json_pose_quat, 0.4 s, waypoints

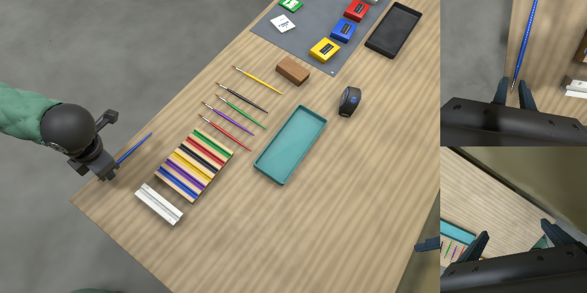R 864 142 246, 0 0 -100, 0 -100 0, 110. L 330 481 13, -1 0 -100, 66 -75 -1, 22. Camera 548 190 679, 9 43 -90, 99 -14 3
{"right": {"position": [0.864, 0.142, 0.246], "rotation": [0.001, 1.000, -0.001, -0.001], "gripper": 0.110}, "left": {"position": [0.330, 0.481, 0.013], "rotation": [0.003, -0.936, -0.353, 0.004], "gripper": 0.022}}

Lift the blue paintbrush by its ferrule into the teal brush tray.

{"left": {"position": [0.329, 0.480, 0.013], "gripper": 0.000}}
